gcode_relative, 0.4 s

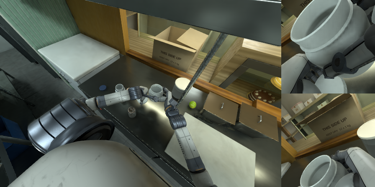R 430 178 177, 7 94 -34, 100 -7 1, 80, tips 15 1 124, 20 96 125, 4 96 125, -13 96 121, -28 92 108. L 393 244 90, -1 1 -100, -95 -31 0, 70, tips 15 -4 125, 21 -88 125, 4 -90 125, -13 -85 122, -27 -85 109. Head 37 54. Camera 98 44 650, 46 35 -81, 61 -80 0

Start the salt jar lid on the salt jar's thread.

T1 G91 G1 X6.9 Y-8.5 Z-14.4 A0.0 B0.0 C0.7 S64.9
T2 G91 G1 X6.9 Y14.5 Z26.1 A0.5 B-5.3 C2.2 S54.9
